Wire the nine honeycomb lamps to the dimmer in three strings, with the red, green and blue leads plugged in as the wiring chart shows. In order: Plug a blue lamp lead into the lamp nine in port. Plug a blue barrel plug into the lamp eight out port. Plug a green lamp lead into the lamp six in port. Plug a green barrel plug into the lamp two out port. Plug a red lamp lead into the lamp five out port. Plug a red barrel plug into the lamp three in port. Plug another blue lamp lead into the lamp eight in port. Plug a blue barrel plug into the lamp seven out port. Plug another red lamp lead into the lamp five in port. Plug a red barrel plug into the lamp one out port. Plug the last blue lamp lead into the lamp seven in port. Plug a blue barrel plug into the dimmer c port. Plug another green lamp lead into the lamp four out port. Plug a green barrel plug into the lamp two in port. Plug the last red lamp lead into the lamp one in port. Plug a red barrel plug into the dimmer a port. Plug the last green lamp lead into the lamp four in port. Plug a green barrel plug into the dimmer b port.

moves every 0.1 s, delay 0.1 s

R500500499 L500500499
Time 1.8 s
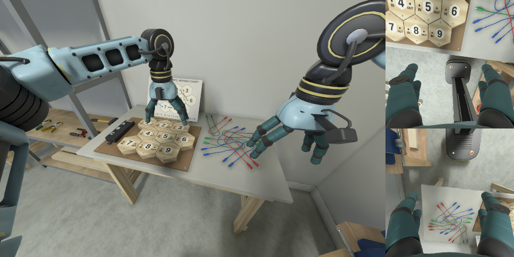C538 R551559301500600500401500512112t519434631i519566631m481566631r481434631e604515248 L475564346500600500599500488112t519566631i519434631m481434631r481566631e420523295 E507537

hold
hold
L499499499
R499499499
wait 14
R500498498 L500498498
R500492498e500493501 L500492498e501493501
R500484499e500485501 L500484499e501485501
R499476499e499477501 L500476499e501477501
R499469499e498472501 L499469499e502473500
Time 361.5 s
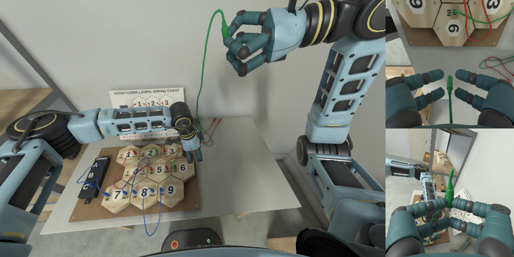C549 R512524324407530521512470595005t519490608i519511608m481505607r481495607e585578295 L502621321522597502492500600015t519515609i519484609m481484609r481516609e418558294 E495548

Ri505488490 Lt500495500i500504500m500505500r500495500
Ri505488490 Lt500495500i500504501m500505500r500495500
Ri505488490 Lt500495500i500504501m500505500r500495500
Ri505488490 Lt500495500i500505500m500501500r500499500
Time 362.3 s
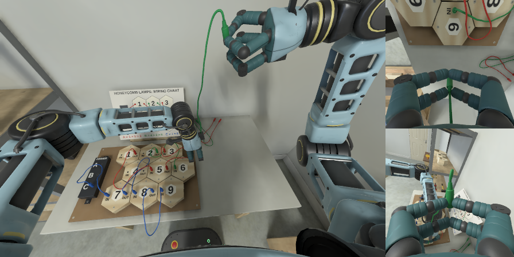C549 R512524324407530521512470595005t519490608i519511608m481505607r481495607e585578295 L502621321523597502492500600000t519504611i519492612m481490609r481510609e418558294 E495548

Ri505488490 Li500507498
Ri505488490 Lt500497498i500504497m500502499r500498499
Ri505488490 Lt500497496i500504495m500503498r500497498
Ri505488490
Ri505488490 Lt500496497i500506495m500504498r500496498
R499501498i505488490 L498500499500499500500t500495496i500509494m500506496r500494496
R498509498i505488490 L490498498500495500500t500493495i500511493m500507495r500493495
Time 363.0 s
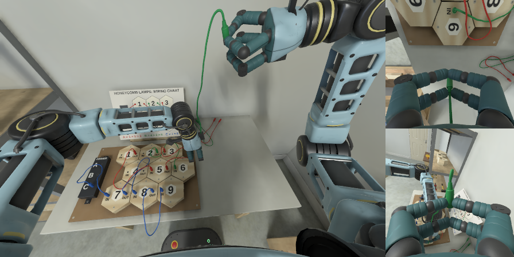C549 R512524324407530521512470595005t519490608i519511608m481505607r481495607e585578295 L502621321523597502492500600000t519504610i519492610m481491609r481509609e418558294 E495548

R497521499i505488490 L479496497500490501500i500510493
R495541500i505488490 L461495495499485501500
R493558501i505488490e501547470 L445494493499482501500i500510493
R493569503i505488490 L433496492499481501500t500494496
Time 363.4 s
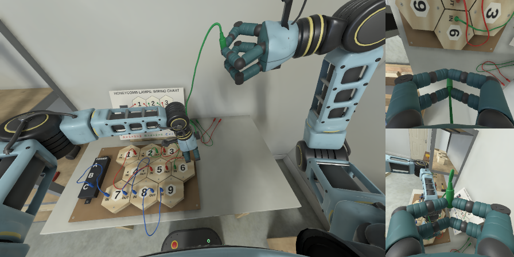C549 R512530324407530521512470595005t519490608i519511608m481505607r481495607e586583292 L496620321522598504482500598000t519503610i519493610m481491608r481508608e413557292 E495548

R493573504i505488490 L429498492500481501500
R494575504501500500500i506488490 L428502492500482501500
R494576504i506488490 L429505492500483501500
R494576504i506488490 L429510492499483501500e457500454
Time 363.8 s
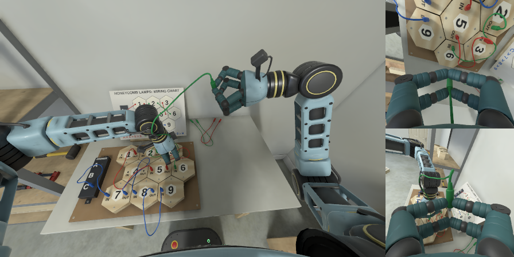C549 R510557326407529521512470594005t519490608i519511608m481505607r481495607e586604274 L471619319520598509459500591000t519503610i519493610m481491608r481508608e390556277 E495548

R494576504500499499500i506488490e494529455 L430516492499483501500e461501452
R493575504i506488490 L432523492499482500500e467502452
R492576504i506488490 L437531492500481500500
R490575503500500500500i506488490 L446541494500480500500
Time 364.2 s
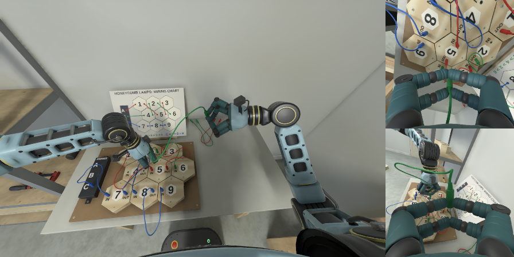C549 R507583328406528520511469595005t519490608i519511608m481505607r481495607e584613259 L448625317518598512441501581000t519503610i519493610m481491608r481508608e378557261 E495548

R489575502i506488490 L457549494500481500500
R488575501i506488490 L472546496500484500500
R487572500i506488490 L485537497501489501500
R489560499i506488490 L494522498501493501500
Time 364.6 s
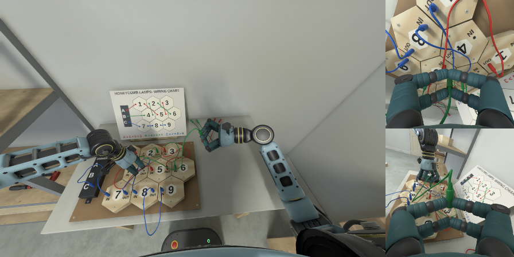C549 R503608329406528520511469595005t519490608i519511608m481505607r481495607e580617249 L434641316516597515426501567000t519503610i519493610m481491608r481508608e376561255 E495548

R492544499i506488490
R495525498i506488490 L500503499
Ri506488490
R500503499i506488490
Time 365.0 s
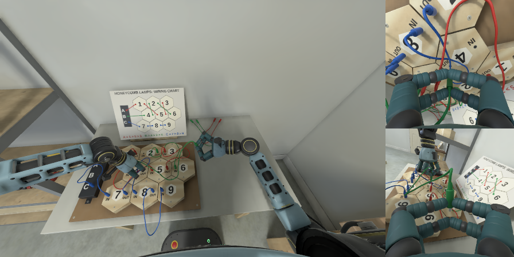C549 R500622329406528520511469594005t519490608i519511608m481505607r481495607e578619246 L433645315515598517423501564000t519503610i519493610m481491608r481508608e376562255 E495548

Ri506488490
Ri506488490
Ri506488490
Ri506488490
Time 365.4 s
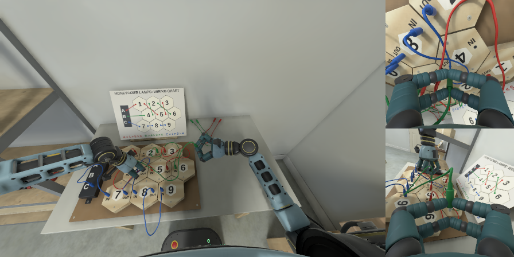C549 R500623329406528520511469595005t519490608i519511608m481505607r481495607e578619247 L433645315514598517423500564000t519503610i519493610m481491608r481508608e376562255 E495548

Ri506488490
Rt499507495i506488490
Ri506488490 L501499499
Ri506488490 L502499499
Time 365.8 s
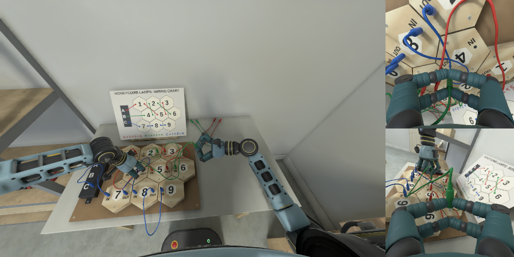C549 R500623329406528520511469595005t518490608i519511608m481505607r481495607e578619247 L433645315514598517423500564000t519503610i519493610m481491608r481508608e376562255 E495548

R502499500t500507494i506488490
Ri506488490
Ri506488490
R501500499t500507495i506488490
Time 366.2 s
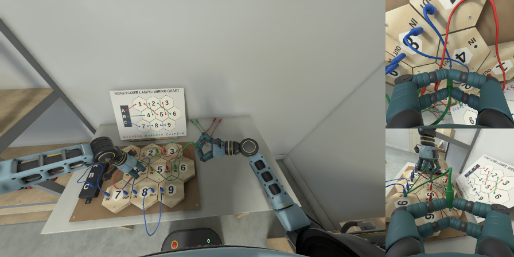C549 R501623329406528520511469595004t518490607i519511608m481505607r481495607e578619247 L434645315514598517423500564000t519503610i519493610m481491608r481508608e376562256 E495548

Ri506488490
Ri506488490
Ri506488490
Ri506488490 L502503498
Ri506488490 L505510497
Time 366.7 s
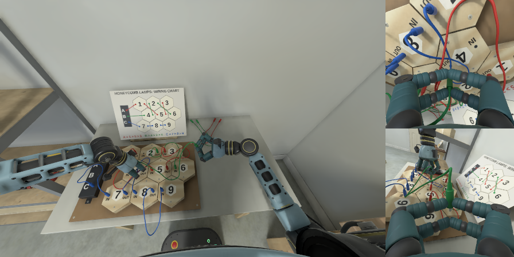C549 R501623329406528520511469595004t518490607i519511608m481505607r481495607e578619247 L434645315515598517423500564000t519503610i519493610m481491608r481508608e376562256 E495548

Ri506488490 L505516496
Rt500507496i506488490 L504519497
Ri506488490 L502516498
Ri506488490 L501512498
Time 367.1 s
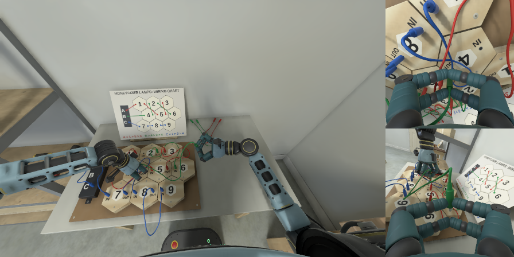C549 R501623329406528520511469595005t518490608i519511608m481505607r481495607e578619247 L435650315514598517423500564000t519503610i519493610m481491608r481508608e377565257 E495548

Ri506488490 L498507501
Ri506488490 L492503505
Ri506488490 L488500510
Ri506488490 L485499512
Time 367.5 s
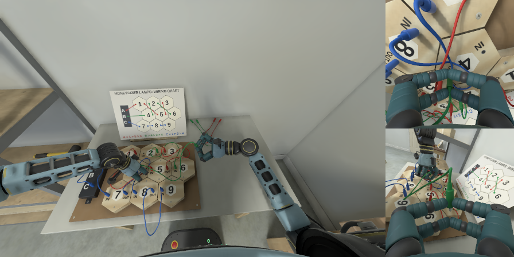C549 R501623329406528520511469595005t518490608i519511608m481505607r481495607e578619247 L434653315515598517423501564000t519503610i519493610m481491608r481508608e377565258 E495548

Ri506488490 L484499513
Ri507488490 L483499513
Ri507488490 L483499512
Ri507488490 L483499512
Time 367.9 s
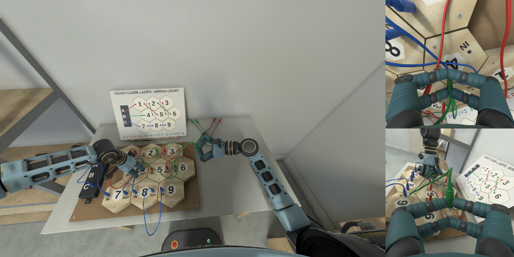C549 R501623329406528520511469595005t518490608i519511608m481505607r481495607e578619247 L429653320515598517423501564000t519503610i519493610m481491608r481508608e377565257 E495548

Ri507488490 L487498510
Ri507488490 L492496506
Ri507488490 L499492501
Ri507488490 L505486495
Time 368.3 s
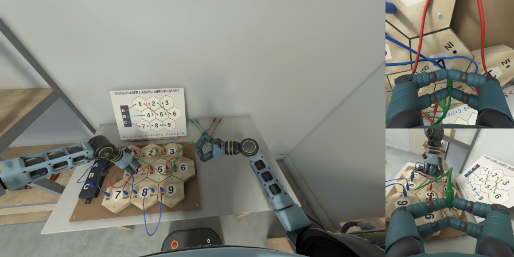C549 R501623329406528520511469595005t518490608i519511608m481505607r481495607e578619247 L424652323515597517423501564000t519503610i519493610m481491608r481508608e377565257 E495548

Ri507488490 L513483489e498492498
Ri507488490 L520483483
Ri507488490 L523486481
Ri507488490 L523490482
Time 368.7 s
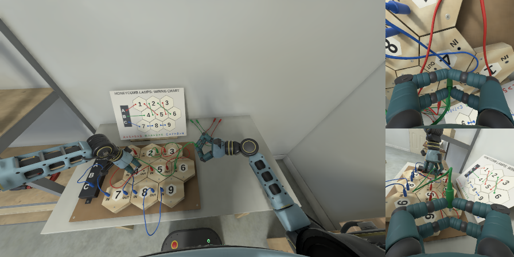C549 R501623329406528520511469595005t518490608i519511608m481505607r481495607e578619247 L428647320514597517423500564000t519503610i519493610m481491608r481508608e376562256 E495548

Ri507488490 L518494486
Ri507488490
Ri507488490
Ri507488490
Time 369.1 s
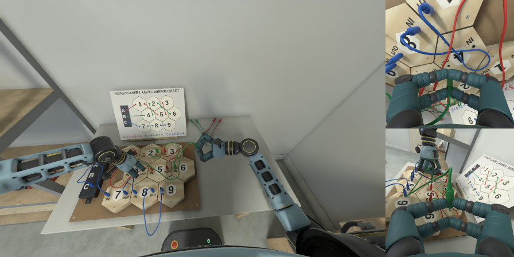C549 R501623329406528520511469595005t518490608i519511608m481505607r481495607e578619247 L433645316514598517423500564000t519503610i519493610m481491608r481508608e376562256 E495548

Ri507488490
Ri507488490
Ri507488490
Ri507488490
Ri507488490 L501501499501500500500
Ri507488490 L501507499503500498500
Ri507488490 L501514499505500496500
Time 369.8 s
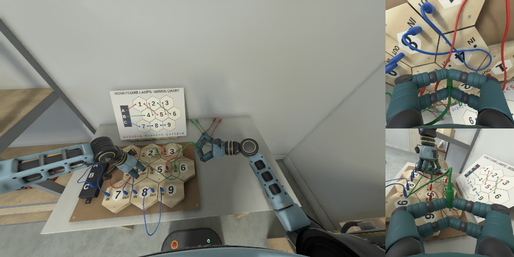C549 R501623329406528520511469595005t518490608i519511608m481505607r481495607e578619247 L433645316515597517423500564000t519503610i519493610m481491608r481508608e376562256 E495548

Ri507488490 L501518499505500496500
Ri507488490 L501517499
Ri507488490 L501513499
Ri507488490 L500509499
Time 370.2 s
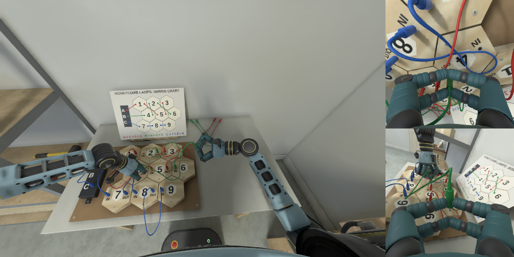C549 R501623329406528520511469595005t518490608i519511608m481505607r481495607e578619247 L434651316519596522423500564000t519503610i519493610m481491608r481508608e376565255 E495548

Ri507488490 L500507500
Ri507488490 L500506499
Ri507488490 L501506499
Ri507488490 L501506499
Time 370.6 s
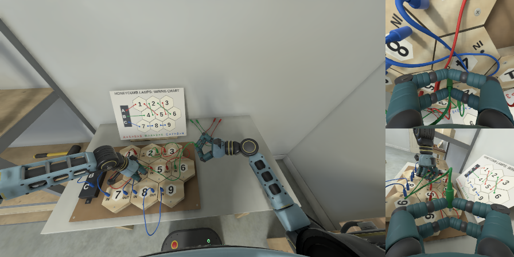C549 R501623329406528520511469595005t518490608i519511608m481505607r481495607e578619247 L434654316519596522423500564000t519503610i519493610m481491608r481508608e376565255 E495548

Ri507488490 L501508499
Ri507488490 L500511499t500495496i500508494m500505497r500495497
Ri507488490 L500513499t500496498i500507496m500503499r500497499
Ri507488490 L500514499t500496497m500503499
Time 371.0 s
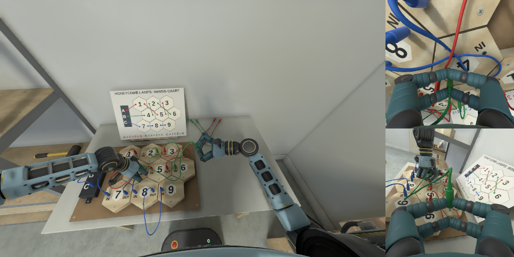C549 R501623330406528520511469594005t518490608i519511608m481505607r481495607e578619247 L433656317519596522423500564000t519503610i519493611m481491607r481509607e376566256 E495548

Ri507488490 L500513499
Ri507488490 Li500507495
Ri507488490 L499507498
Ri507488489 L499503498
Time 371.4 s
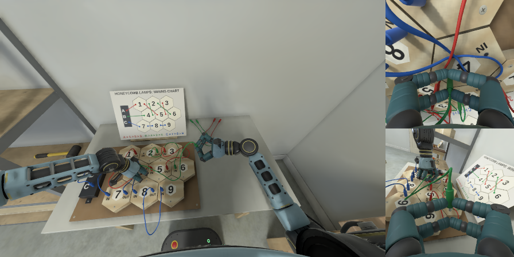C549 R501623330406528520511469594005t518490608i519511608m481505607r481495607e577619248 L433657317519595523423500564000t519503610i519492611m481491606r481509605e376567257 E495548

Ri507488489 L499502498
Ri507488490
Ri507488490
Ri507488490
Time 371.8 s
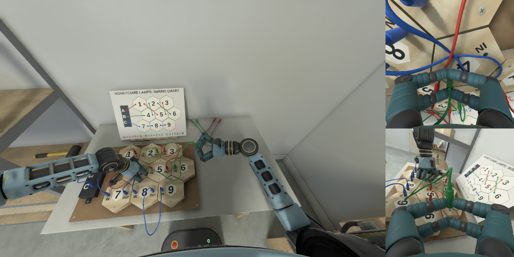C549 R501623330406528520511469594004t518490608i519511608m481505607r481495607e578619247 L433656317519596522423500564000t519503610i519492611m481491607r481509607e376567256 E495548

Ri507488490
Ri507488490
Ri507488490 L500501498
Ri507488490 L500498498
Ri507488490 L500497499
Ri507488490 L500497499m500504499r500496499
Ri507488490 Lt500495496i500508494m500505497r500495497
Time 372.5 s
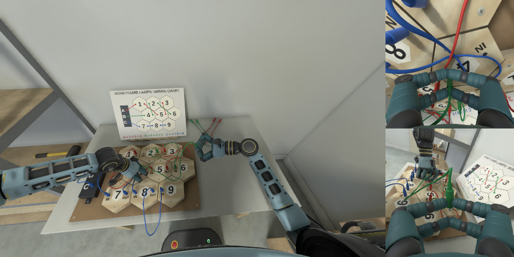C549 R501623329406528520511469595004t518490608i519511608m481505607r481495607e578619247 L434656316519596522423500564000t519503610i519492611m481491609r481509608e377566256 E495548

Ri507488490 Li500509494
Ri507488490 Lt500494496i500509493m500506496r500494496
Ri507488490 Li500510493r500493496
Ri507488490
Ri507488490 Lt500500497i500505495m500502497r500498497
Ri507488490 L500500498t500509499i500495497m500495499r500506499
Ri507488490 Lt500514499i500488498m500490500r500511500
Ri507488490 Lt500513500i500488500m500489501r500511501
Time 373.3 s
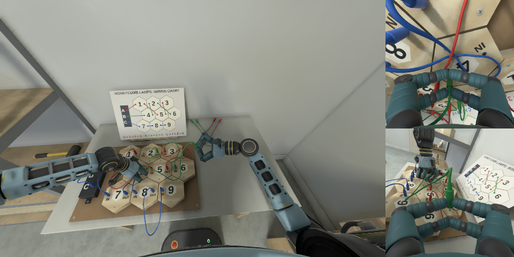C549 R501623329406528520511469595004t518490608i519511608m481505607r481495607e578619247 L434656316519596522423500564000t519506609i519492609m481490608r481510608e377566256 E495548

Ri507488490 L501499499t500509500m500492501r500507501
Ri507488490 L501497500m500496500
Ri507488490 L501493500
Ri507488490 L500487499
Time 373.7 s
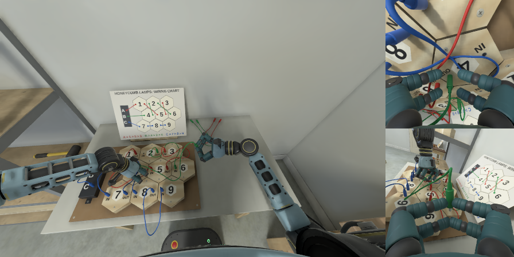C549 R501623329406528520511469595004t518490608i519511608m481505607r481495607e578619247 L434655316519596522423500564022t519520609i519481609m481480609r481520609e377566256 E495548

Ri507488490 L500475499
Ri507488490 L502462499
Ri507488490 L511445499503503496500e493481488
Ri507488490 L522434500506506493500m500501500
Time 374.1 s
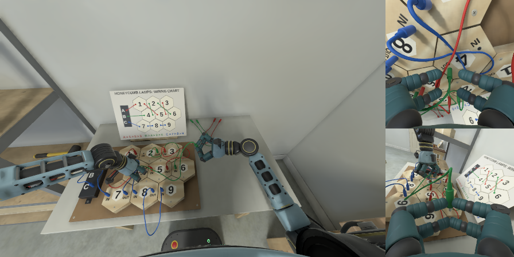C549 R501623329406528520511469595004t518490608i519511608m481505607r481495607e578619247 L434648316519596522423500564024t519520609i519480609m481479609r481520609e375564253 E495548

Ri507488490 L536431501507508491500
Ri507488490 L549434502507508490500
Ri507488490 L561440503507508491500
Ri507488490 L568447504508508491500
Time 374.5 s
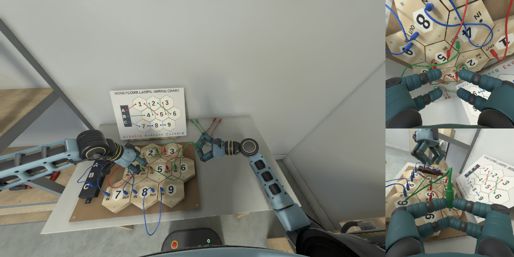C549 R501623330406528520511469594004t518490608i519511608m481505607r481495607e578619247 L444626317528592527428502569024t519520609i519480609m481480609r481520609e374558251 E495548

Ri507488490 L574454504508508491500e518490541
Ri507488490 L577460504508508491500
Ri507488490 L580469505509508490500
Ri507488490 L580478506509508490500
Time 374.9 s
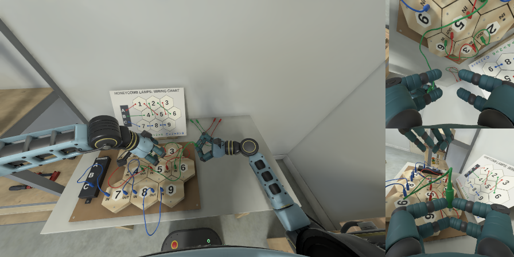C549 R501623329406528520511469595004t518490608i519511608m481505607r481495607e578619247 L470608319541585533435502576024t519520609i519480609m481480609r481520609e382554268 E495548

Ri507488490 L568489506509507491500
Ri507488490 L551497505508506492500
Ri507488490 L529501502
Ri507488490
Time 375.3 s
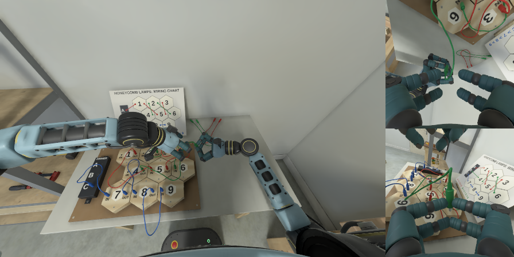C549 R501623329406528521511469595004t518490608i519511608m481505607r481495607e578619247 L490604321550579536441500581024t519520609i519480609m481480609r481520609e390556278 E495548

Ri507488490 L504501499
Ri507488490
Ri507488490
Ri507488490
